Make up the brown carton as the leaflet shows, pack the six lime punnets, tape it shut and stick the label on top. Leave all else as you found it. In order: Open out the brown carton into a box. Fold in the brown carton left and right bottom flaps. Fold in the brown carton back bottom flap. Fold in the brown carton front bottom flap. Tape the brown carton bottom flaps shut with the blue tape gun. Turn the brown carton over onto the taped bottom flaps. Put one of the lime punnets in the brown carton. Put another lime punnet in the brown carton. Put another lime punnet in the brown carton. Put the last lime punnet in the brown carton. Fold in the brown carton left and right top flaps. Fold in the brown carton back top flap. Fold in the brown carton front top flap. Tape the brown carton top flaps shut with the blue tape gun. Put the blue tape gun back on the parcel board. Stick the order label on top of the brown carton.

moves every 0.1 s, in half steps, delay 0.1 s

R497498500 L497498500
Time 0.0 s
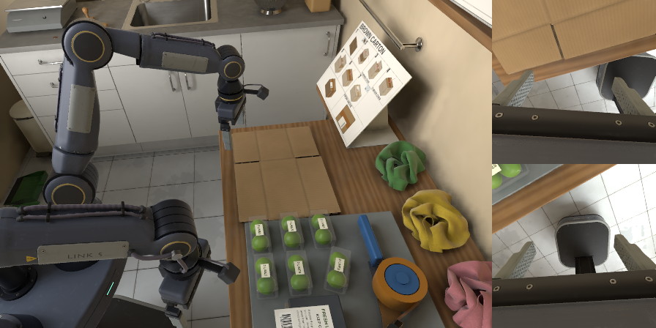C544 R465661322500600500472500404110e395573301 L482659441500600500472500404110e412574419

R496494498 L499492498
R498480497e500482500 L498478497e500482500
R499462498e501464502 L498462497e500464500
R499452498e501454502 L496452498e500454500
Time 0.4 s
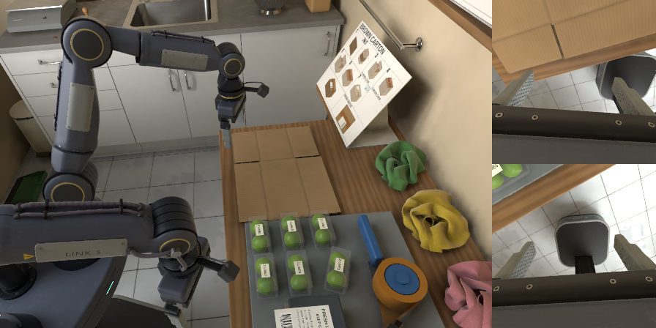C544 R465657322500600500472500404110e395570301 L482655441500600500472500404110e411570419

R497456500e503456500 L497454500e503456500
R497464500e503460500 L497462500e503460500
R497478500e503476500 L499478498e503476500
R496494498
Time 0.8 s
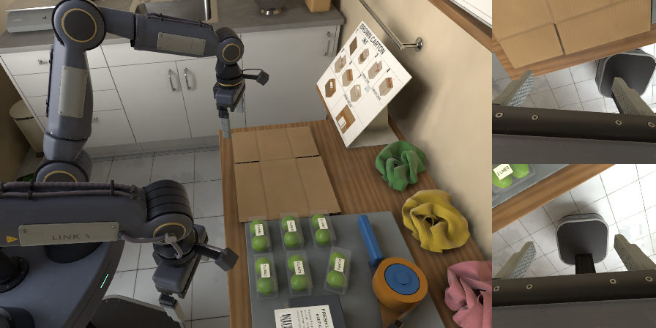C544 R465650322500600500472500404110e395562301 L482648441500600500472500404110e412563419

hold
hold
hold
hold
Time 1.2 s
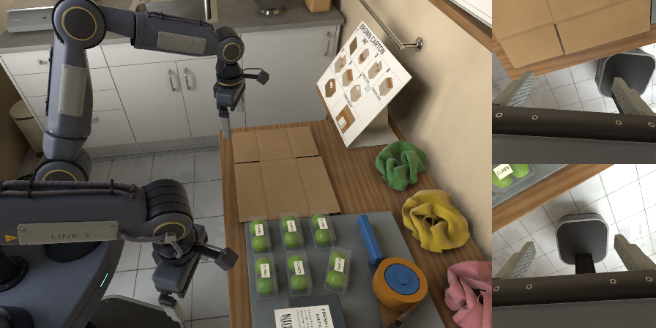C544 R465650322500600500472500404110e395562300 L482648441500600500472500404110e412563419

R499498498 B501504502
B504512508
L498500501 B508523515
B511533521
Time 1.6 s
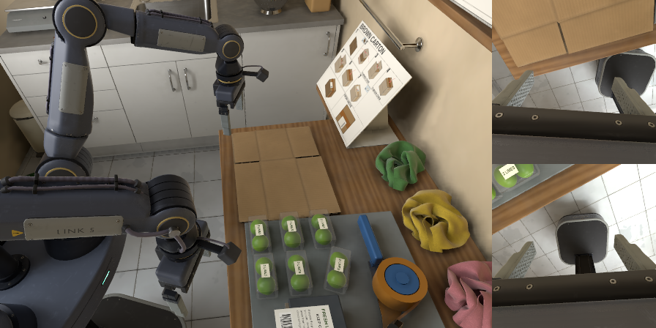C544 R468650327500600500474500404110e399562305 L483647447500600500474500404110e413563424

B514543527
B516551532
B517557536
B519563540
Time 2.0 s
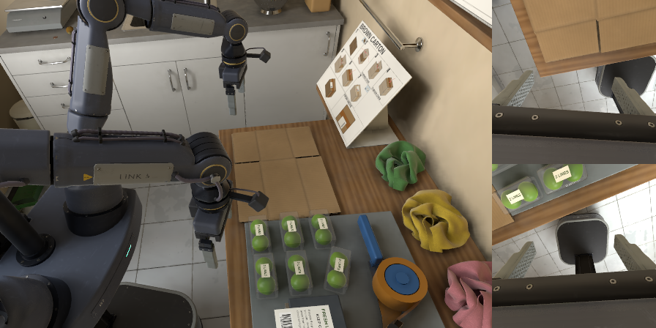C544 R481650355500600500482500402110e414562327 L485647476500600500482500402110e417563447

B519566542
B520567543
B520569544
B520567543
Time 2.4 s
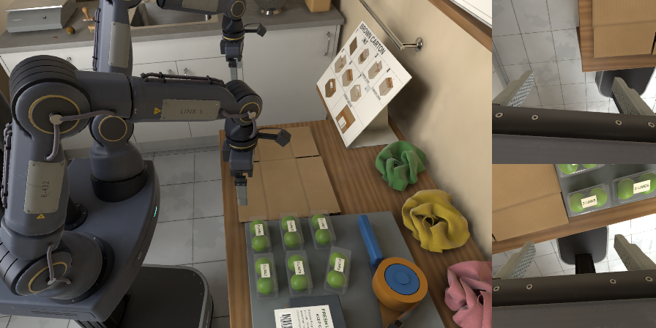C544 R493650395500600500494500400110e430562359 L483648515500600500495500400110e419563478

B519563540
B518557537
B516550532
B513542527
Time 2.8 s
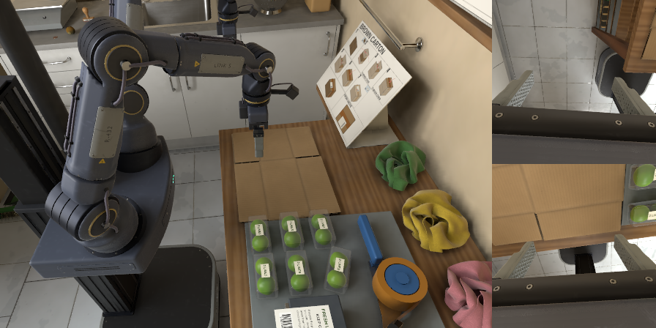C544 R500650431500600500505500400110e441562387 L477648549500600500505500400110e417563505

B510532520
B507522514
B504511507
hold
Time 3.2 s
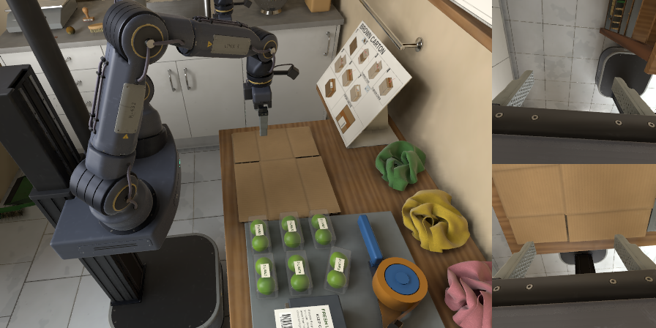C544 R502650446500600500510500400110e445562400 L473648563500600500510500400110e416563516

hold
hold
hold
hold
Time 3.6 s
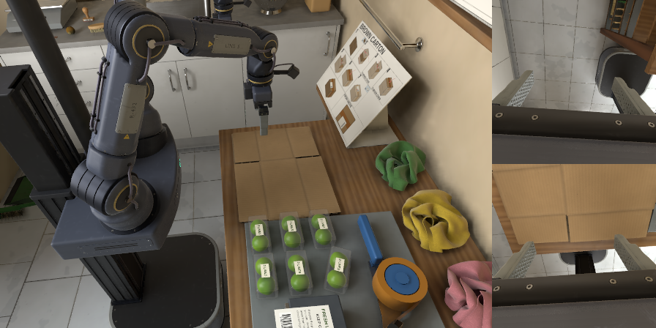C544 R502650446500600500509500400110e445562400 L474648563500600500510500400110e416563516

hold
R498498497
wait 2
R507516464500500500460 L519516454497500500460
R518534429500500500460 L541534411494500499460
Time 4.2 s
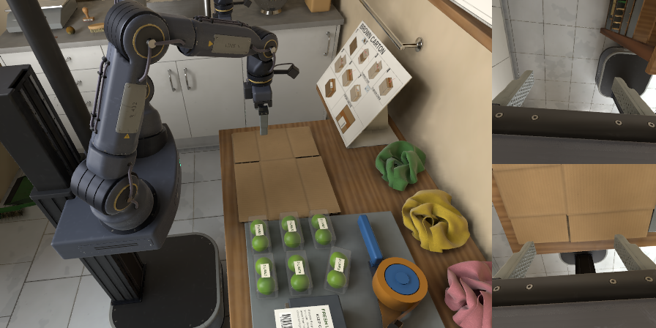C544 R502650445500600500510500400110e446562399 L474648563500600500510500400110e416563516

R526542410500502500460 L553542386493502501460
R524540412 L551542388492500499500
R521540417502500499460 L549542392493500498460
R521542414502500499460 L550544389493500498460
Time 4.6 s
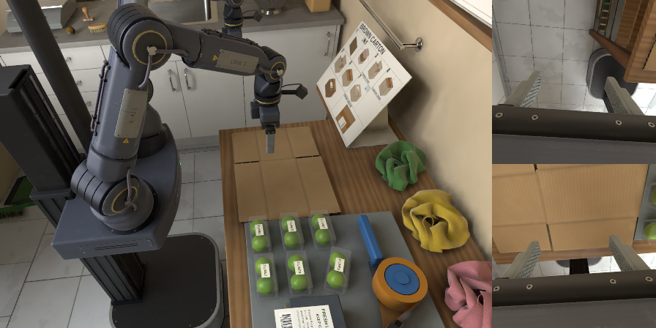C544 R507659428500600500509500400082e449562391 L485657540500600495509495401075e421563515

R523540413500500500460 L550542389492502499469
R524540414500500500460 L550542389492502499500
R523542413499500498460 L550542389492500499500
R523542413499502498460 L551542388493500498500
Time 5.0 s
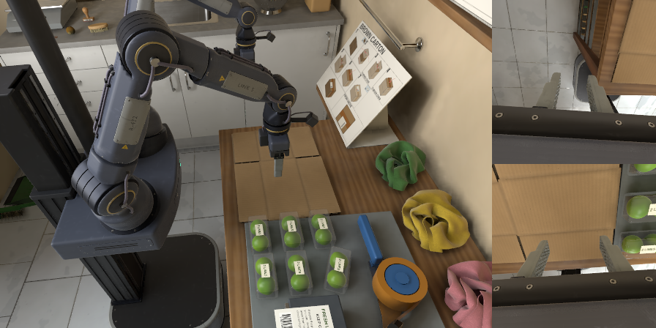C544 R512667411500600500509500400070e454563385 L495666518500599489508490401037e431566514

R521540414 L551542388490500497500
R522540416500500500460 L549542392492502499500
R521542414500500500460 L551542391492502499500
R521540420500500500470 L549538397493500498500
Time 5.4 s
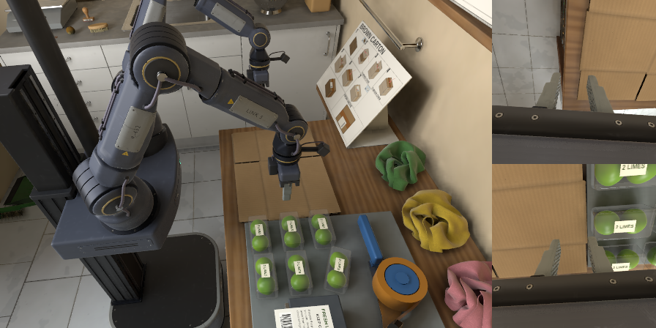C544 R517676393500600500508500400028e461567378 L506676495500599484508484402037e445571510

R511524450 L530524435
R503506482 L510508477
L497498500
hold
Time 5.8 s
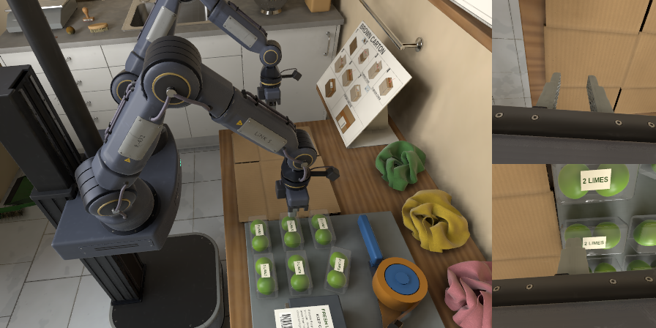C544 R520681384500600500508500400000e463568376 L512680484501598482508482402037e450574507

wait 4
R497498500
L497498500
hold
R497498500
hold
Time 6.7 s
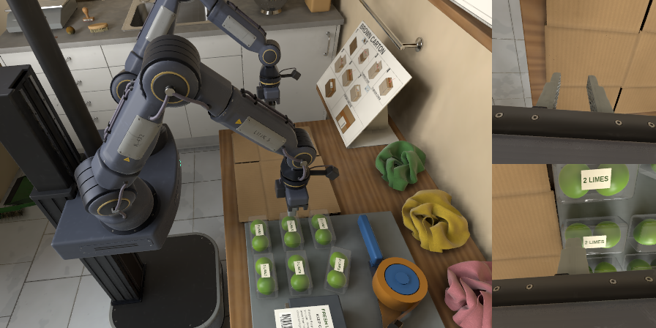C544 R520681385500600500508500400000e463568376 L512680484501598481508481402037e450574507

L498506501
R498508504 L501546504
R499516511 L504586505
R500522516 L502584503
R500520516 L500558503
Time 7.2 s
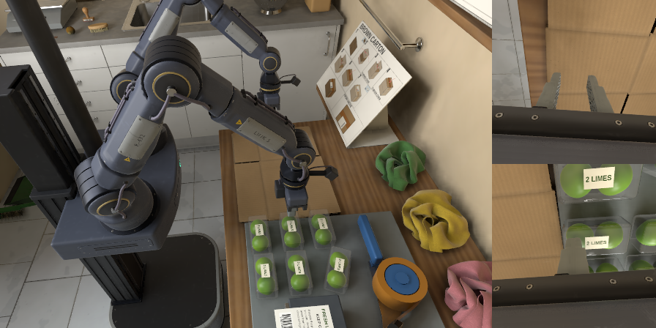C544 R520683386500600500508500400000e465570377 L512691485501598481508481402037e457580508

R498520514 L496526511
R497528512 L496508521
R498538517 L495506529
R497546522 L496506531
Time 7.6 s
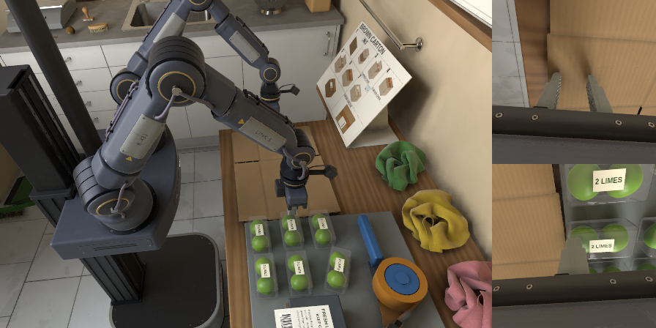C544 R520684388500600499508499400000e466570379 L512696487502598481508481402036e458582510

R497556525 L498506532
R504502502500500500510 L503502498500500500500 B500500500
R503502500501500502505
hold
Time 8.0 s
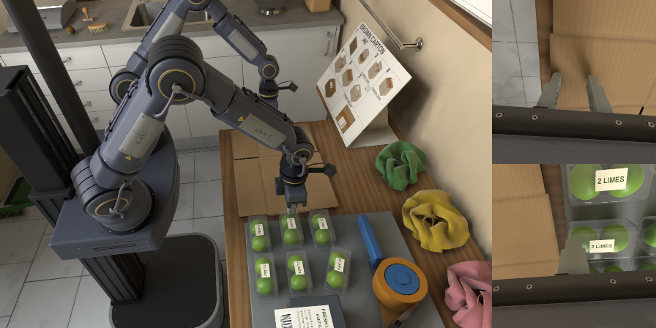C544 R521683389500600497508497400000e465571380 L512696490502598482508482402037e458582510

hold
hold
hold
R498502497
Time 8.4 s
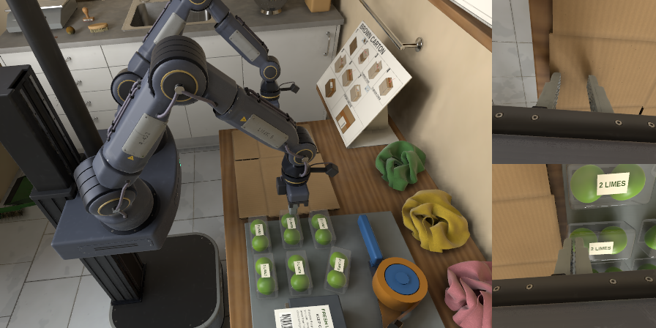C544 R521684389500600498508498400000e465570380 L512696489502598482508482402037e458582510

R498500497 L499502496
R496494498 L499506496497500500500
R496490501 L500508500496500501500
R498486504 L499508511
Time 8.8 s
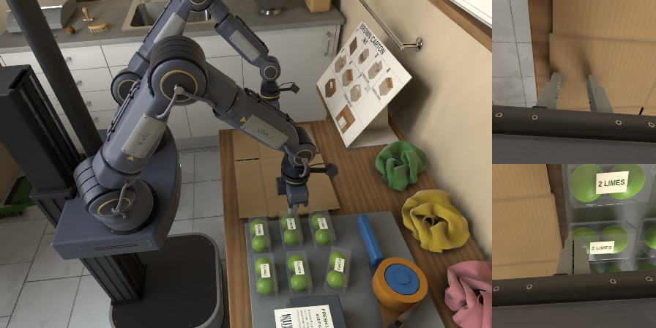C544 R520683389500600498508498400000e465570379 L513696489502598481508481402036e458582510

R500490510502500499500 L497508522
R498494517 L496508531
R497498522 L495504529
R496500524 L495494522
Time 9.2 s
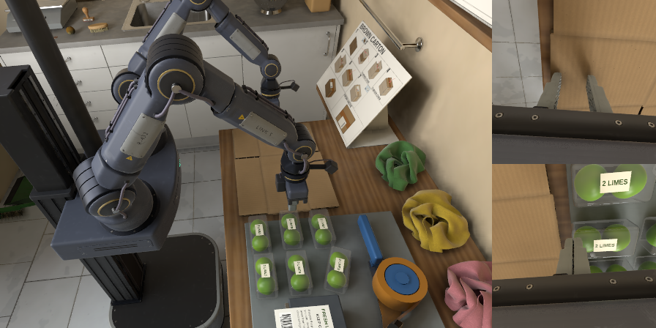C544 R520682391500600499508499400000e464569380 L513696493502598480508480402035e457583513

R497502522503500500500 L495488519
R496500521 L495490532
R497500518 L494494538
L494498525
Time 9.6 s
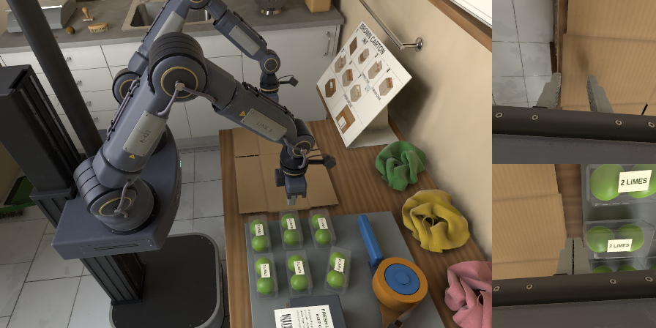C544 R520682396500600500508500400000e464570382 L512695500502598480508480402037e455582516

hold
hold
hold
hold
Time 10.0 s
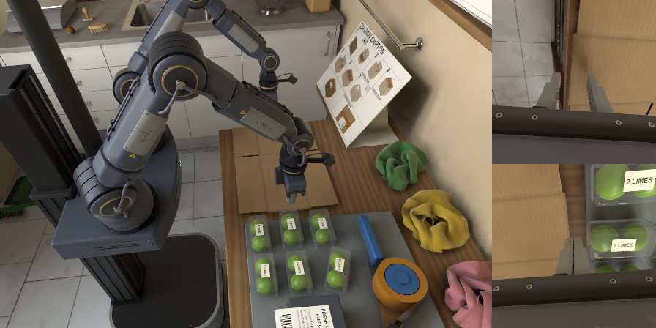C544 R520682397500600500508500400000e464570382 L512694501502598480508480402037e454582516

hold
R498500497
L498500497
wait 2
L499498498
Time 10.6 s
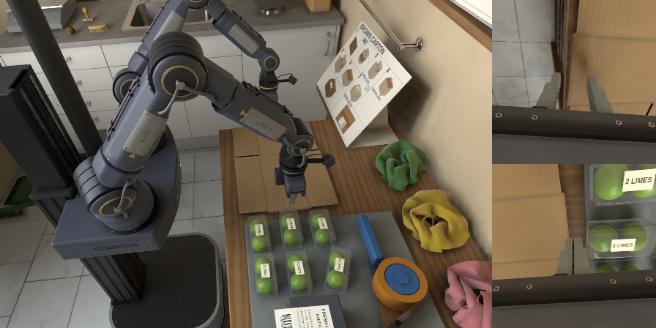C544 R520682396500600500508500400000e464570382 L512695500502598480508480402037e454582516

R499504498497500500500
R500520497489500499500 L500500497
R500536497483500498500 L501504494
R499546496 L501504494
R499550496 L501504494
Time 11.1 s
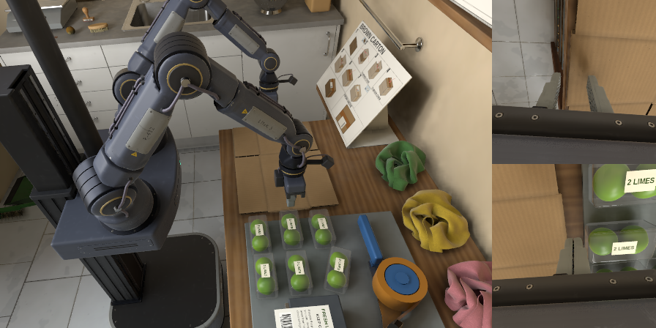C544 R520688396501600492508492401000e467573388 L512695500501598480508480402037e455583516

R498550491 L499502493
R498544494 L499504493
R498530497 L499506496
R499518498 L499510496
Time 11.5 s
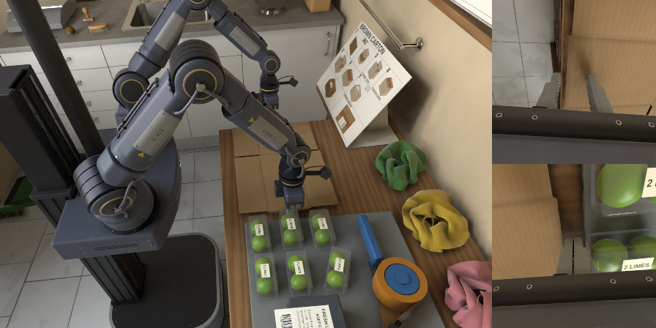C544 R521697395501600492508492401000e472578390 L512696499501598480508480402037e456583515

R499512498 L499510496
R499510498 L499508496
L499504498
hold
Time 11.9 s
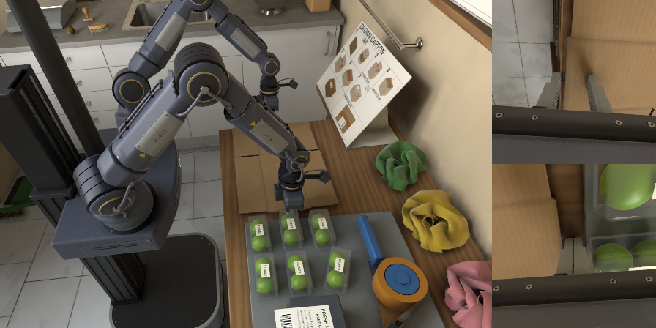C544 R520699395501600492508492401000e473578390 L512698498502598480508480402036e457584515

hold
R498506504508500501500 L500502487
R497502510516500500500 L500498477
R497502515514500502500 L500484474
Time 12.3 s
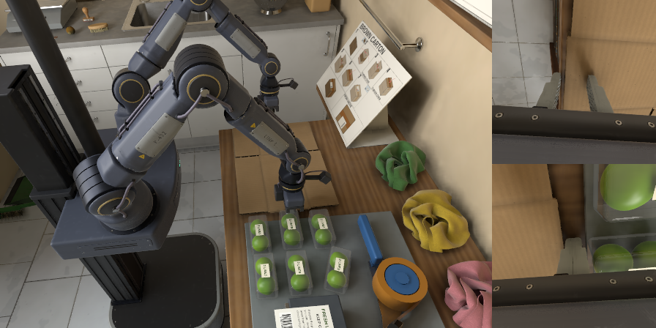C544 R520699395500600497508497400000e473578386 L513698497502598480508480402037e457584514

R496500521507500499500 L499466480
R496500524 L499440483
R496500537 L498420484
R494500553 L497410490
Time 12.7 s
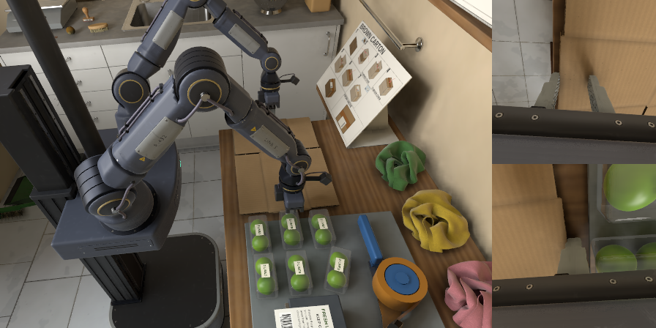C544 R520699397501600499507498400000e473578386 L513687496502598482508482402040e453578512

R492500570 L499408498492502499506
R492500580 L497410510487502500500
R493500587 L498412520486500498500
R492500593 L496412524484500500500
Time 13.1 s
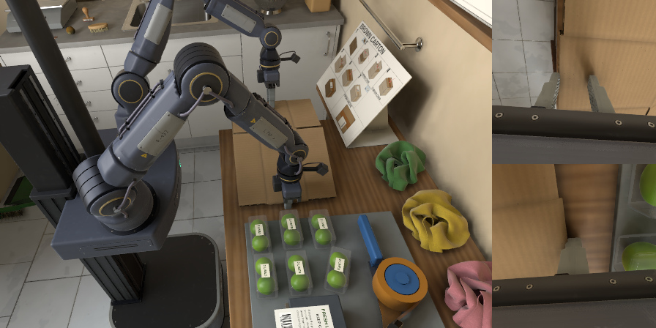C544 R520699408500600498508498400000e472579393 L512669500502598479508479402038e443572513

R492500596 L496412521484500500500
R490500590 L497420510487500500500
R491500579507500499500 L498430494489500499500
R491498569518500501500 L499438476489502499500
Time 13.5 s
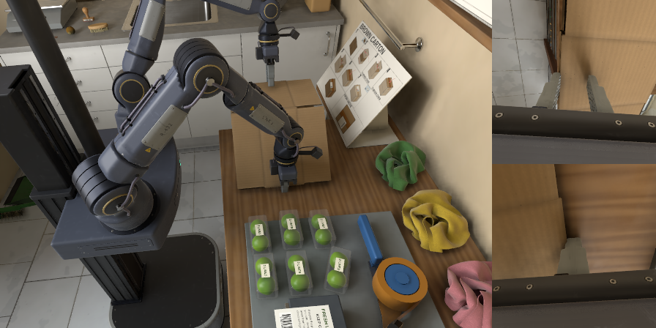C544 R518699424500600499508499400000e471581402 L512652504502596472508472404036e437569514

R493498559531500504500 L501446456489502499510
R494496541544500504500 L503454426490500500500
R496496527554500503500 L505462404493500501500
R498496517559500504500 L506472388
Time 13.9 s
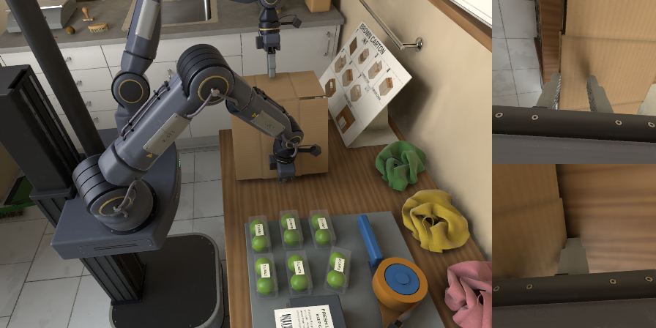C544 R518698430498597525507525403000e476582387 L513641492503594467508467406036e436566511

R498492507557500504500 L505486384
R499472480557500504500 L507502380494500499489
R502448442557500504500 L507518380
R507428403557500504500 L506536383496502501500
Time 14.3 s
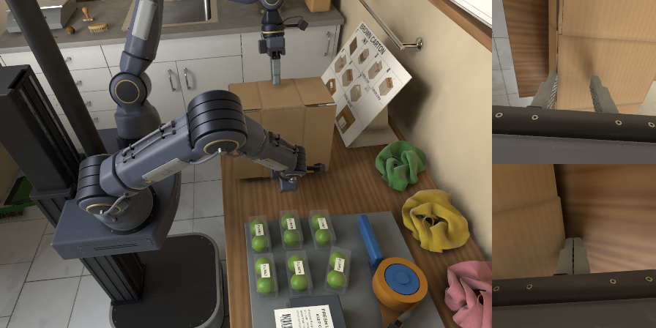C544 R518693426495580560506560420000e480589356 L515636470504594467508466406045e438564505

R511422382559500504500 L506552385
R511418376559500504500 L506562401
R509420383557498504500 L504572418
R507426390552498505500 L504580431
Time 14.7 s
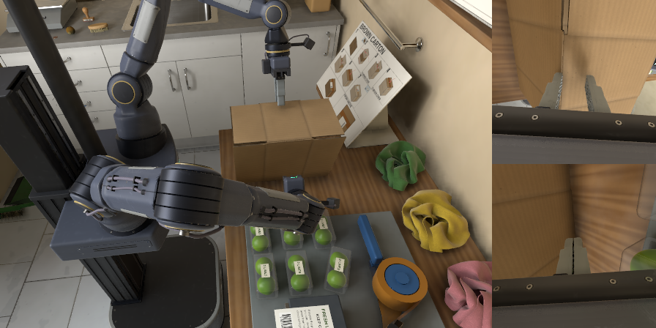C544 R520677401494550586504587450000e469597327 L516642447503594465507465406036e445566498

R507436403547500504500 L504578438
R503450421538500503500 L501550443
R500466442530498502540 L497536454494500499500
R497482474524498501540 L494514487462500497500
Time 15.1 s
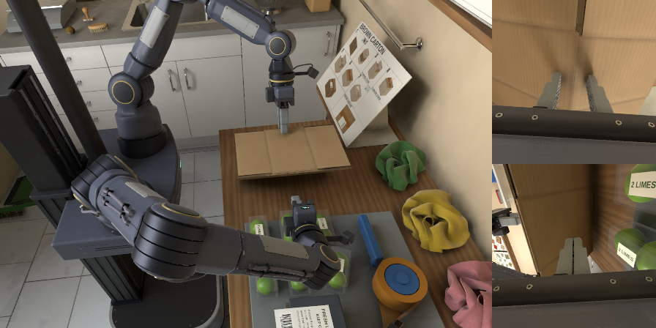C544 R521667384493525597503597475000e464605317 L517655436503593464507464407036e453570493

R495490504521500501540 L494492518429500495500e492526599
R495494545520500502540 L495482552413500493500e485536616
R491500576520500502540 L496484569410500493504e492560619
R491504591517500502540 L496494585415498493500e497586622
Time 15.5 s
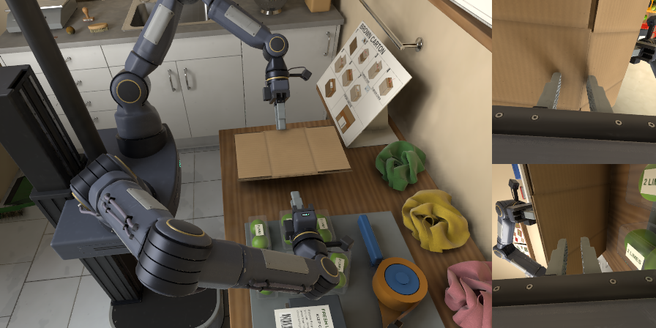C544 R521666391492510599501599490033e466611316 L516654443505561421505421439036e451577514

R490504597514500502537 L493500600420498492534e498604619
R490502597511500501500 L492510606430498492500e498610604
R491504594511500501500 L492522606441500493500e502616586
R491502589 L491534591453500496500
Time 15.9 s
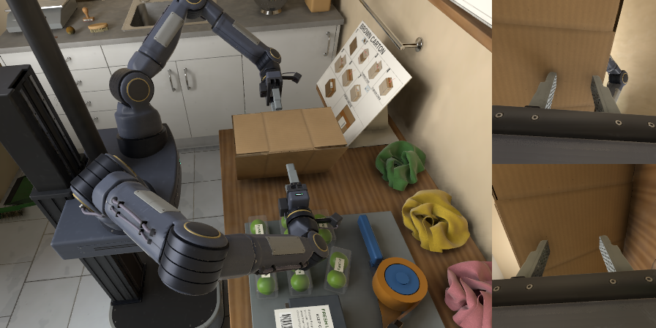C544 R519667411492501600500600499070e473617319 L515656464508517402502401484062e450598535

R492500583 L492540573465500497500
R490498572 L493540552478500497500
R491498563 L496540539
R494498553 L497528525
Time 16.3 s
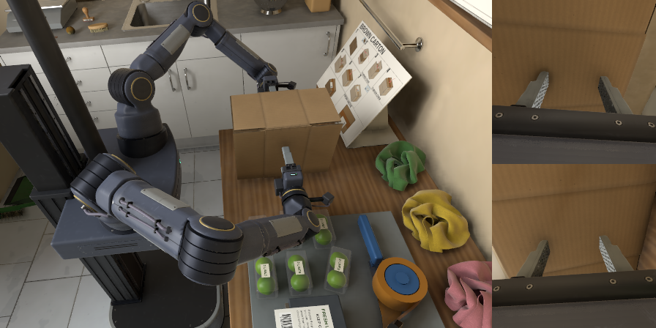C544 R518667427492500600500600500070e478620324 L514665476508499400500400501070e450614542

R495498548 L497516515
R496500537 L497508502
R496500524 L498502491
R497500512 L499500486
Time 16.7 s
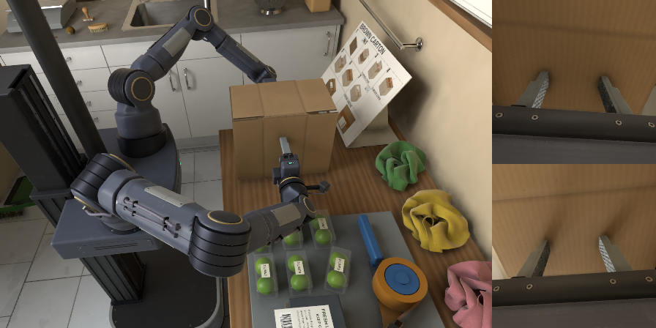C544 R517667434492500600500600500069e480621327 L514667478508499400500400501070e450616543

hold
hold
R497482512502500506500 L499482486499502506500
R499464511501500514500 L500464487498502514500
R500440510501500530500 L502442486498500530500
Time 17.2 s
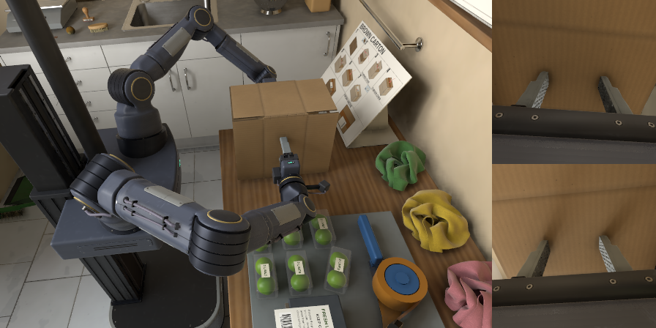C544 R518666434493500600497600499069e480619328 L514665479508499400503400501070e450614542

R503428510499500547500 L506430485496500547500
R506426511497500564500 L510428487494502563500
R512432511497498579500 L516432488492502580500
R514448512496498588500 L516448488491502589500
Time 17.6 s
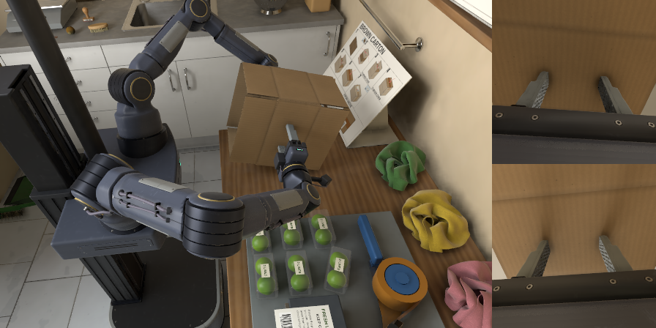C544 R520653434493501600462592497069e478606331 L516653479508500400538408503070e450603538

R516466510495500596500 L518466488492500596500
R514494512495500593500 L516494488491500591500
R513516510496500588500 L516516488491500589500
R512532511495500578500 L513534487493502577500
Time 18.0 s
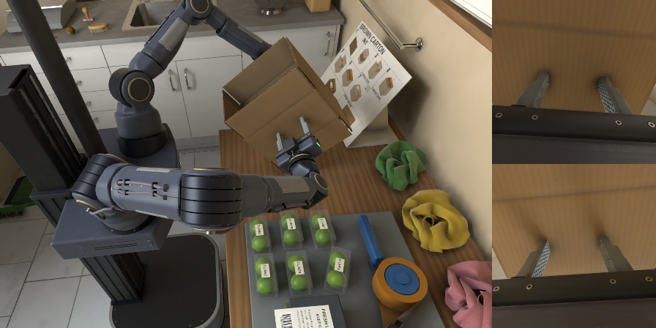C544 R523649435492500600413549493070e480602337 L520649479509500400587451507070e454601534

R509542511495500568500 L512542486492500567500
R503544510497500551500 L506542485494500551500
R497542510499500537500 L502540486496500537500
R496532511499502521500 L499532486498500520500
